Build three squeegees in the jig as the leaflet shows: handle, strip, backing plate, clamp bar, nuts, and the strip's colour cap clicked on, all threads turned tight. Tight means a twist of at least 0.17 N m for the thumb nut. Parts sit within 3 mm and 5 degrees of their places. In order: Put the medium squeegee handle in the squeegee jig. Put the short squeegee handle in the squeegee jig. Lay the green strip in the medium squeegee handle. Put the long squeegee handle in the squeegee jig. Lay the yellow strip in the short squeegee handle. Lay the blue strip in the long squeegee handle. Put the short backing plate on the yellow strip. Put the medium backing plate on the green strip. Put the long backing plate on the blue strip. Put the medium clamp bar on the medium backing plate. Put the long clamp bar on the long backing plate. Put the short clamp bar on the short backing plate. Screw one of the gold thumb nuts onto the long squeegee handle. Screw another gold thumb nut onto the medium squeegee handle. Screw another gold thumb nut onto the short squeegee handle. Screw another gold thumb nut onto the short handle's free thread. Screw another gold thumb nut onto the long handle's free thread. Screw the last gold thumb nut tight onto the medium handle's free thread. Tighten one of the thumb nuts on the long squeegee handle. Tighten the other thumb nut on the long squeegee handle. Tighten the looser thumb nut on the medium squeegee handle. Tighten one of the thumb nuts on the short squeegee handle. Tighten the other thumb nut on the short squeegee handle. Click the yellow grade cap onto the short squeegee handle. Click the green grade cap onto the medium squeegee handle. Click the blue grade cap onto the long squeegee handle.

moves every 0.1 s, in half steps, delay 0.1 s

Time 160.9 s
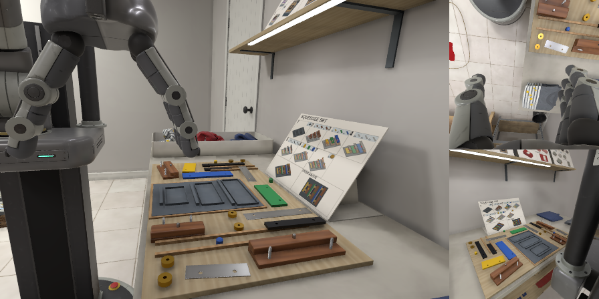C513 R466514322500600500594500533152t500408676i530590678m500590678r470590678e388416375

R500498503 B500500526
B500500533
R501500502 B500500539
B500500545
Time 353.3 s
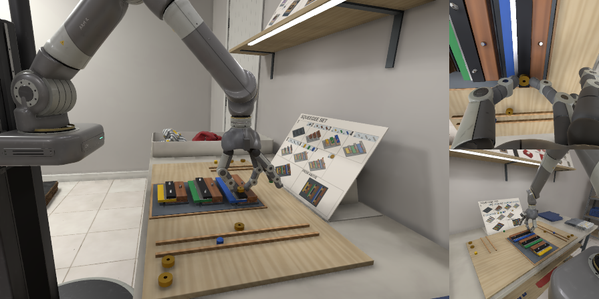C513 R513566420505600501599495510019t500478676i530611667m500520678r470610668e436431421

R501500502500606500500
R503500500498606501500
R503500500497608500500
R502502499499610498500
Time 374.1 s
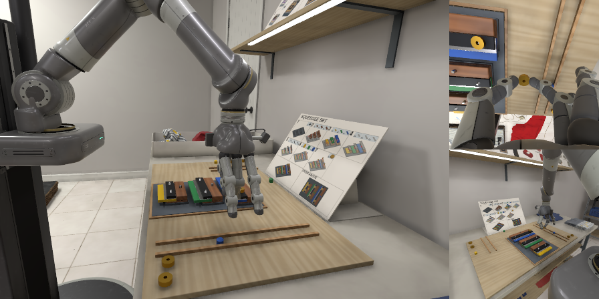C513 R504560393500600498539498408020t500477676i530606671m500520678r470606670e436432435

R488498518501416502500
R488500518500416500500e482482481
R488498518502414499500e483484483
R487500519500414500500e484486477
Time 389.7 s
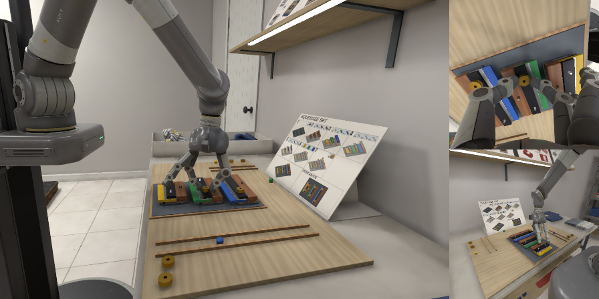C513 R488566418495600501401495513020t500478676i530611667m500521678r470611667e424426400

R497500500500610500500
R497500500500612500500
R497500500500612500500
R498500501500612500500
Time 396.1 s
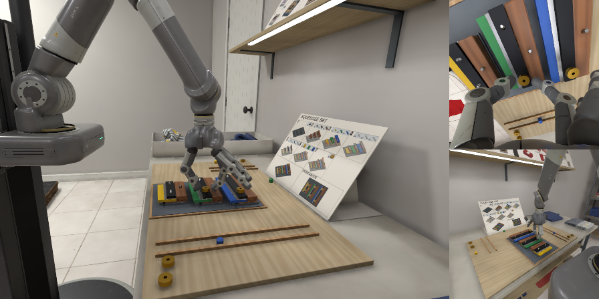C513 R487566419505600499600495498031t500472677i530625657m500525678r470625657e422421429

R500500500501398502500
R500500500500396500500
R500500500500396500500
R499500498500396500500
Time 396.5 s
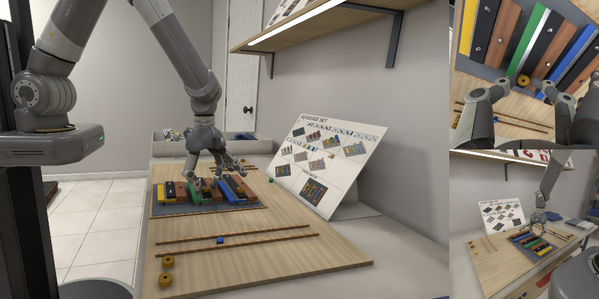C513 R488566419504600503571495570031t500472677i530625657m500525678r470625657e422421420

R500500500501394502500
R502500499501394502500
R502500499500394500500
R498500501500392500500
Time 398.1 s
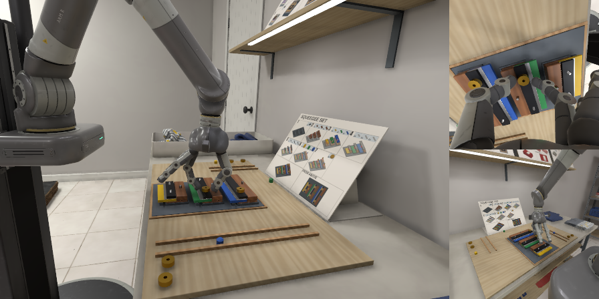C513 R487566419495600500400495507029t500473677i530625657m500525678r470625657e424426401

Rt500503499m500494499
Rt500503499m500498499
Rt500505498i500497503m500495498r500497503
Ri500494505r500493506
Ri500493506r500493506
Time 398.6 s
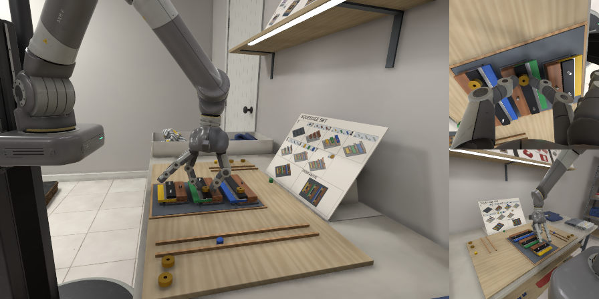C513 R487566419495600500400495508019t500477676i530624657m500520678r470624657e424426401

Ri500492506
Ri500492506r500495503
hold
R500500500500526500500i500496503r500495503
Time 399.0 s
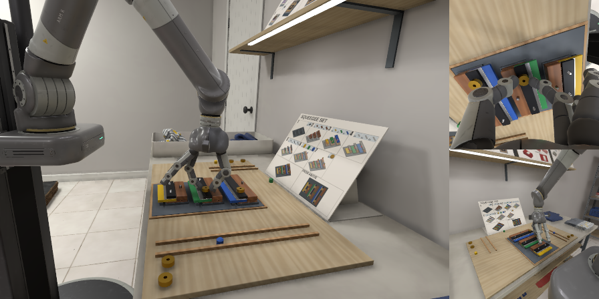C513 R487566419495600500400495508019t500477676i530615664m500520678r470617664e424426401

R500500500500572500500i500497502r500496503
R500500500500602500500
R500500500500610500500
R499500498500612500500
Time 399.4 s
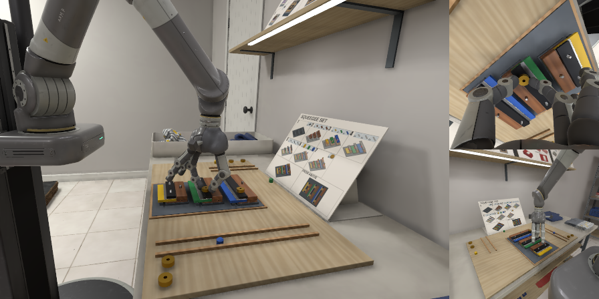C513 R488566419496600503415495552019t500478676i530611667m500520678r470611667e424425404

R500500500500612500500
R500500500500610500500
R500500500500608500500
R500500500500606500500
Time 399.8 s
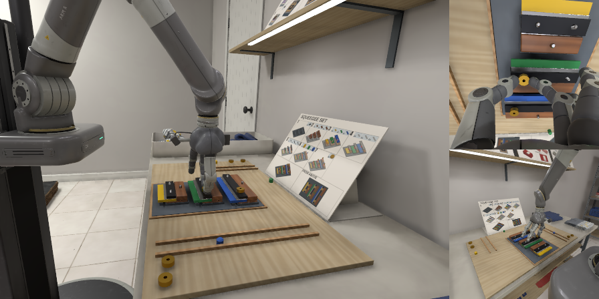C513 R488566419499600505484495599019t500478676i530611668m500520678r470611668e423423410

R500500500500604500500
R500500500500606500500
R500500500500606500500
R501500502500606500500e500496547
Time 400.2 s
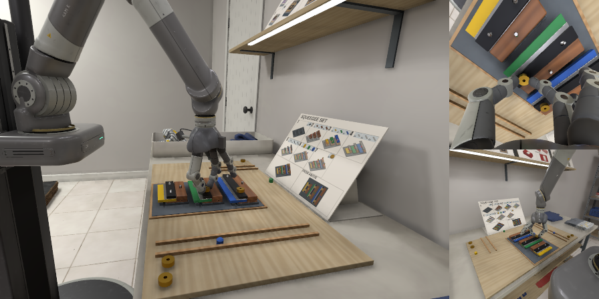C513 R488566418503600504562495578019t500478676i530611668m500520678r470611668e422421417

R501500502500606500500
R501500502500606500500
R500500500500604500500
R501500502498604501500
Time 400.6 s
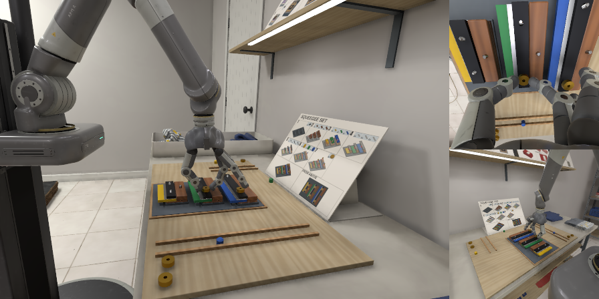C513 R488566418505600501600495507018t500478676i530611668m500519678r470611668e422421427

R501500502498606501500
R501500502500606500500
R500502500500608500500
R502502499500610500500
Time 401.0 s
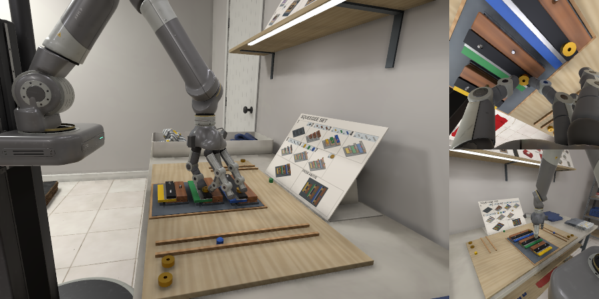C513 R488566419503600497573495432018t500478676i530611668m500519678r470611668e423422437

R500502500498610501500
R500502500498610501500
R502502499499610498500
R502500499499612498500
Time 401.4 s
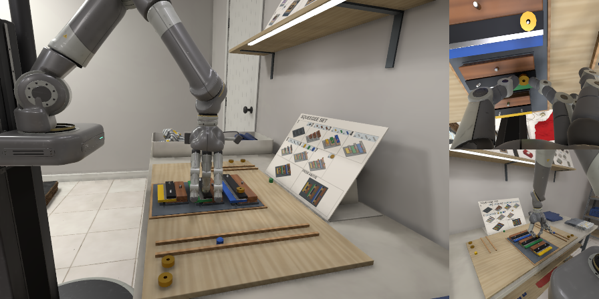C513 R488566419499600495497495400018t500478676i530611668m500519678r470611668e425426448

R500500497500612500500
R500502497500610500500
R499502498500610500500
R499502498500612500500
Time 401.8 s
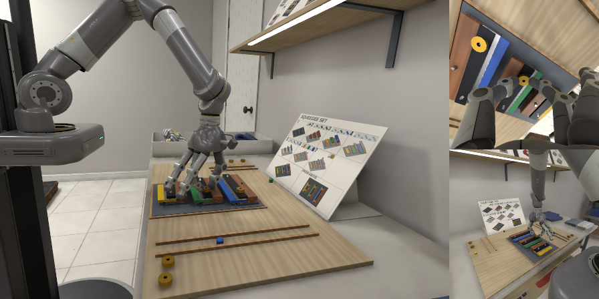C513 R488566419496600497422495438018t500478676i530611668m500519678r470611668e427431458

R499502498501612502500
R499502498501610502500
R499502498500610500500
R499502498498610501500
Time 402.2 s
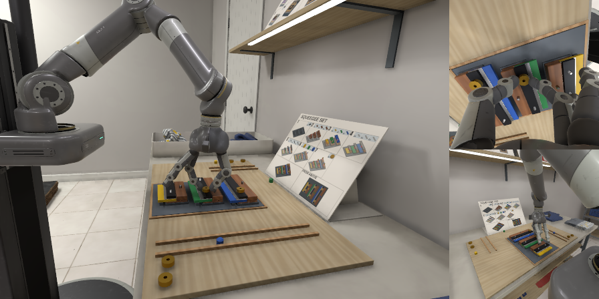C513 R488566419495600502402495519018t500478676i530611668m500519678r470611668e429439468

R499502498498610501500
R500502500500606500500
R498502501502568499500
hold
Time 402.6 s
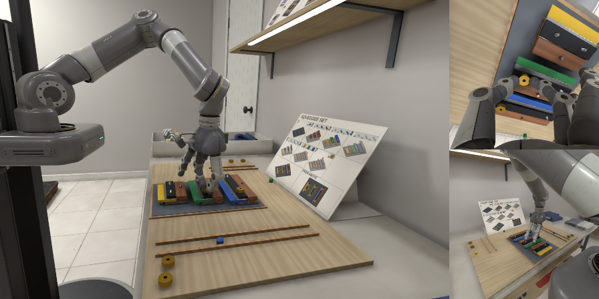C513 R488566419498600504450495586018t500478676i530611668m500520678r470611668e431449479

R500502500500502500500
hold
hold
Rt500503499m500496499
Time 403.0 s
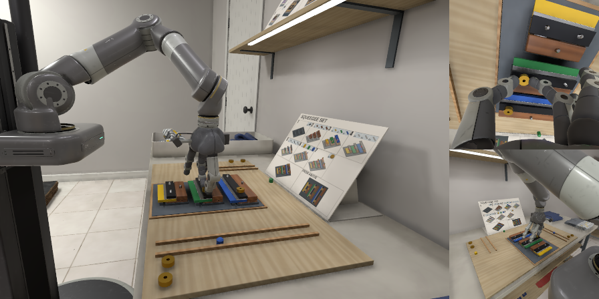C513 R488566419498600505459495591018t500478676i530611668m500520678r470611668e431450480

Rt500501500m500498500
Rt500499500m500501500
Rt500498500m500502500
Rt500497500m500503500
Rt500496500m500504500
Rt500495500i500506496m500504500r500506496
Rt500497500i500510493r500510493
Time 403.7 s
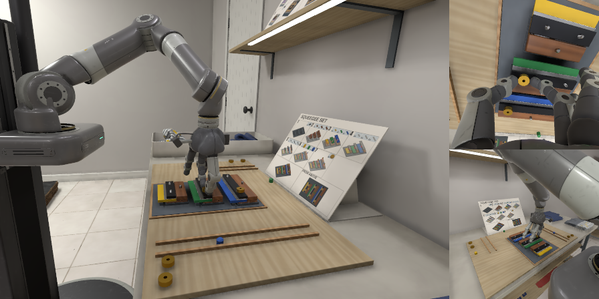C513 R488566419498600505459495591024t500475676i530611668m500523678r470611668e431450480

Ri500511492r500511492
Ri500508494m500501500r500508494
Ri500505496r500504496
Rr500502498
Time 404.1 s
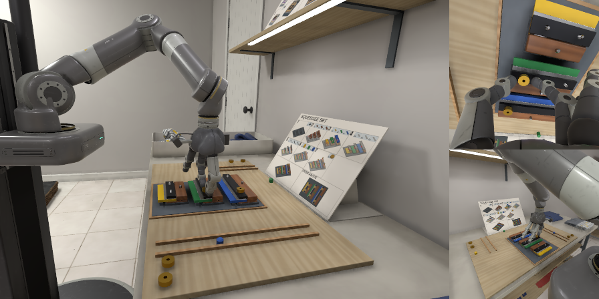C513 R488566419498600505459495591030t500472676i530622659m500525678r470622659e431450480

Rr500504496
Ri500501499r500505496
hold
R499498498t500499500m500501500
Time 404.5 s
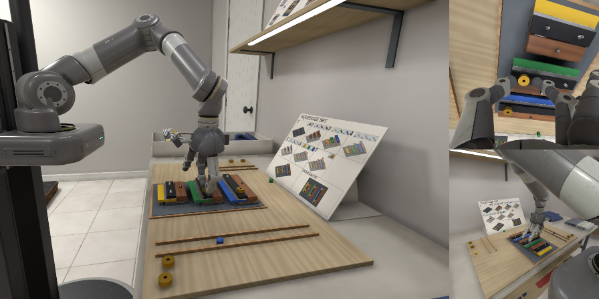C513 R488566419498600505459495591030t500472676i530624658m500526678r470622660e431450480

R499486498r500501499e497502507
R498472494500496500500e495508514
R496472474500478500500e505510504
R491480447500456500500e518496477
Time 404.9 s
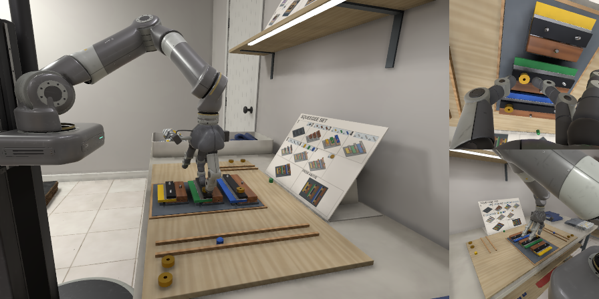C513 R487563418498600505458495590032t500471676i530624657m500527678r470625657e430451482

R485488422498440501500
R483496409498428501500
R482500404499424498500
R482500404499424498500e513450402
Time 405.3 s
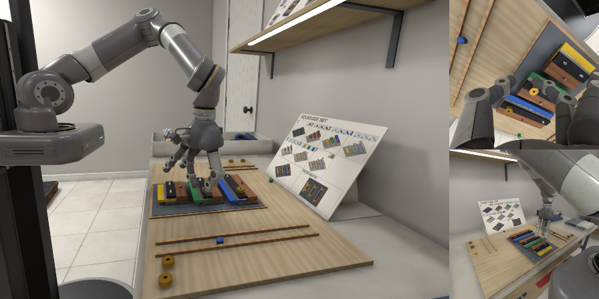C513 R485560402496600503423495564032t500471676i530624657m500527678r470625657e435446471

R480498404499424498500e508454398
R481498402499424498500
R482500404499424498500
R484498406499422498500
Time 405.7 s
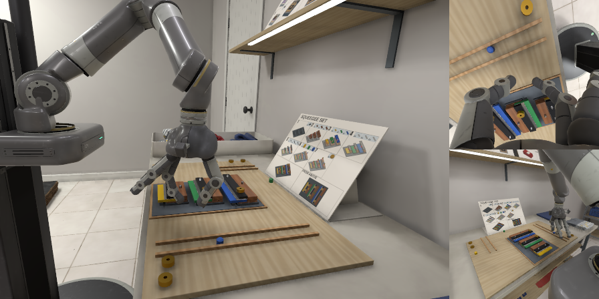C513 R481560381497600501401497509032t500471676i530624657m500527678r470625657e438437449

R481498405499422498500
R481500405499426498500
R483508416499434498500
R487514431499444498500
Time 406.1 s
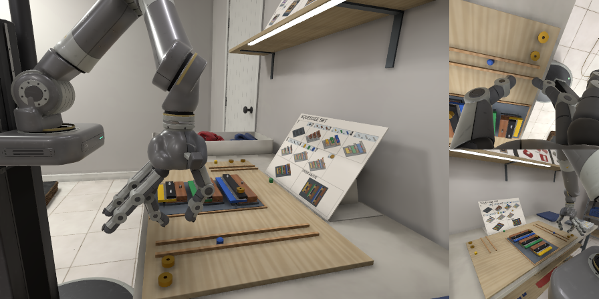C513 R477560359498600499412498452032t500471676i530624657m500527678r470625657e438433429

R491524460499466498500
R497530485500488500500
R500522500
hold
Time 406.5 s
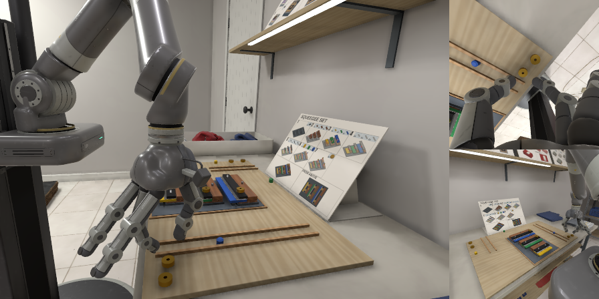C513 R475565349498600499429498429032t500471676i530624657m500527678r470625657e440435418

hold
hold
hold
hold
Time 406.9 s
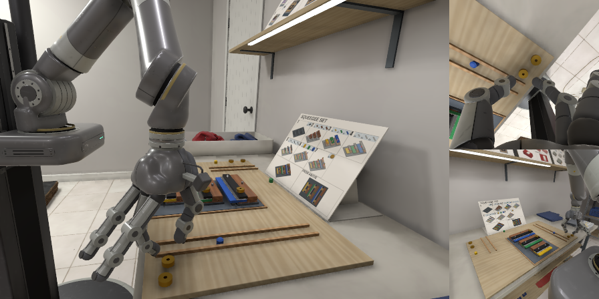C513 R475566349498600499429498429032t500471676i530624657m500527678r470625657e440435418

hold
R498512501
R498526501
R500532500499500498500
R501530502
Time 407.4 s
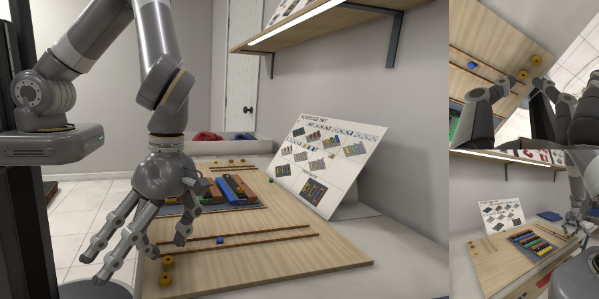C513 R475569350498600499429498430032t500471676i530624657m500527678r470625657e441436418

R498526501
R499520498
R500510500
hold
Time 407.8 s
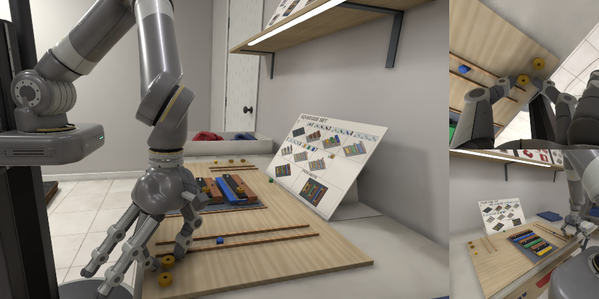C513 R475575349499600498429498430032t500471676i530624657m500527678r470625657e444439416

hold
hold
Rt500505500m500495500
hold
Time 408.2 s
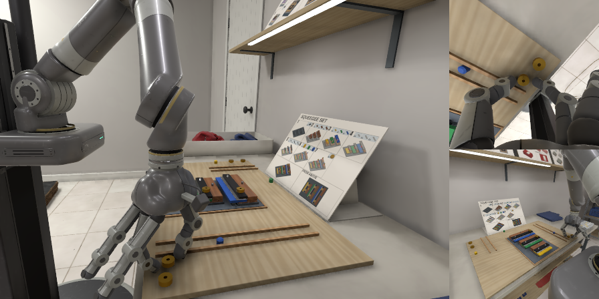C513 R475575350499600498429498430032t500472676i530624657m500527678r470625657e444439416

Rt500505500m500495500
Rt500505500m500495500
Rt500505500m500495500
Rt500501500m500498500
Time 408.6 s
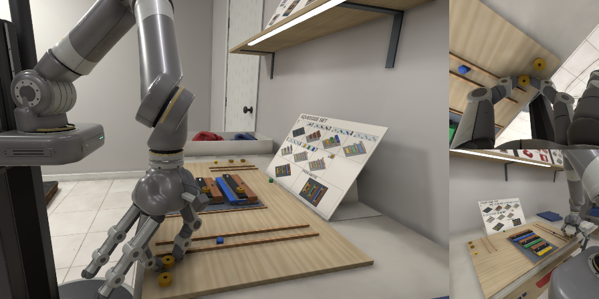C513 R475575350499600498429498430022t500476676i530624657m500521678r470625657e444439416

Rt500503499i500498501m500495498r500498502
Rt500504498i500495505m500493497r500494505
Rt500505498i500493506m500492497r500493506
Ri500492506m500493498r500493506
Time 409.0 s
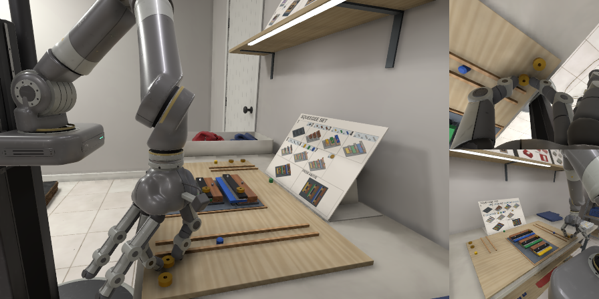C513 R475575350499600498429498430019t500477676i530622659m500520678r470623659e444439416

Ri500492506m500494498r500492506
Ri500493505r500494504
Ri500492505r500497502
Rr500496502
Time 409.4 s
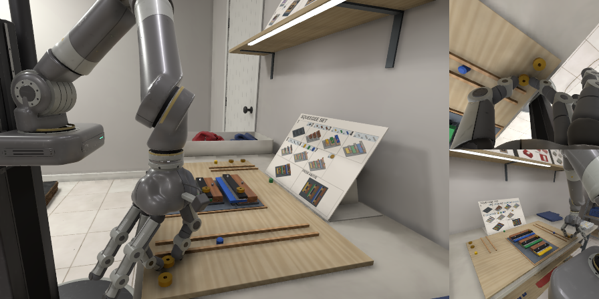C513 R475575350499600498429498430019t500477676i530613666m500520678r470613666e444439416

Ri500495503r500495503
R500496500
R500488500i500498501r500496503
R500472500
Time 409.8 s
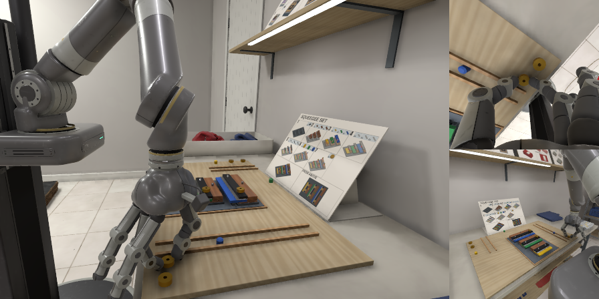C513 R475575350499600498429498430019t500477676i530606670m500520678r470608669e443439416

R500452500
R499442506500486500500
R497444517501462502500
R493460525501442502500
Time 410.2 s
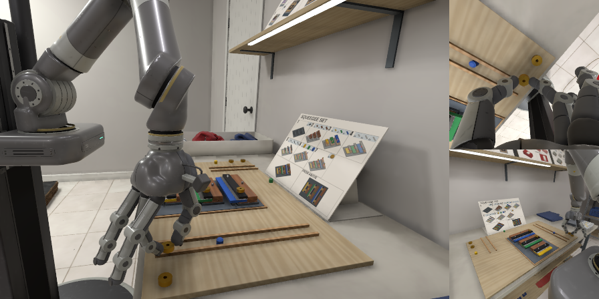C513 R475566350500600498432498426019t500477676i530605671m500520678r470606671e439434419

R493482532500426500500
R493496535500418500500
R494500536501418502500
R494500536501418502500
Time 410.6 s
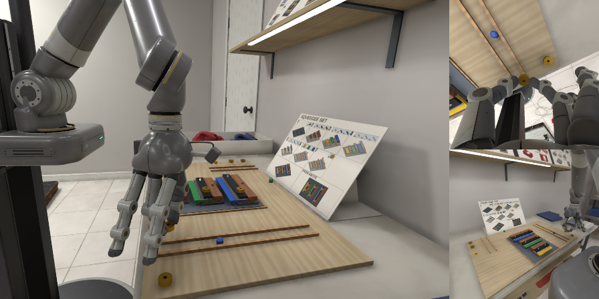C513 R473560357500600498480498402019t500477676i530605671m500520678r470606671e429426418

R491500536501418502500
R491500536500418500500
R493500537502418499500
R494500536502418499500
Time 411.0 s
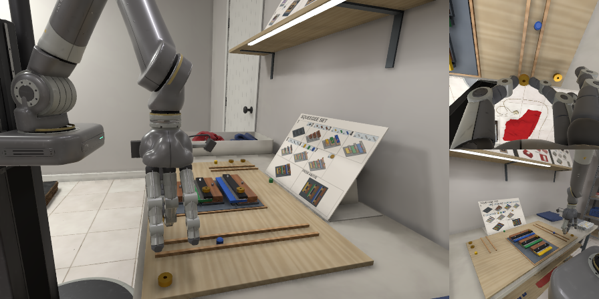C513 R472560365501600498543498410019t500477676i530605671m500520678r470606671e422421416

R493500535500418500500
R491500536501418502500
R493498535500418500500
R494500536500418500500
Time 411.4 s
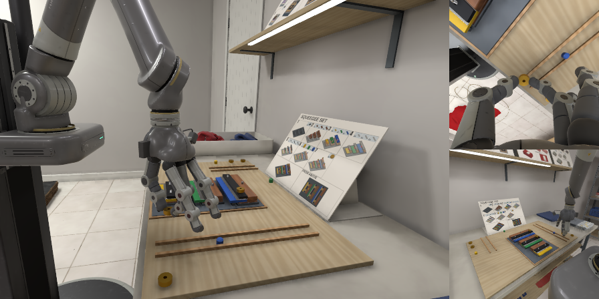C513 R470560373502600500588498453019t500477676i530605671m500520678r470606671e416418414

R494500536500418500500
R491500536500418500500
R493498535500418500500
R493498535501418502500
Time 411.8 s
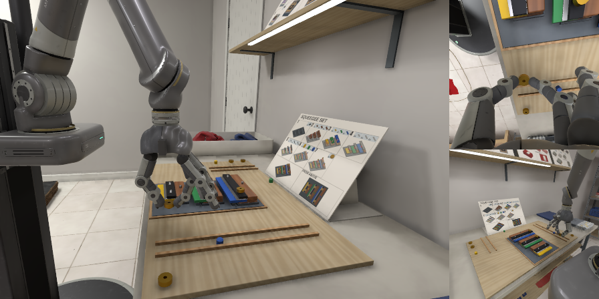C513 R469561381502600500599498516019t500477676i530605671m500520678r470606671e412416413

R494500536501418502500
R494500536502418499500
R491500536502418499500
R491500536500418500500
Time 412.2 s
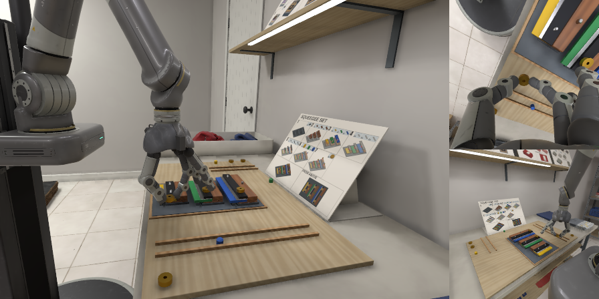C513 R467560389501600502569498572019t500477676i530605671m500520678r470606671e408415412

R494500536500416500500
R494500536500416500500
R494500536500418500500
R494500536501418502500
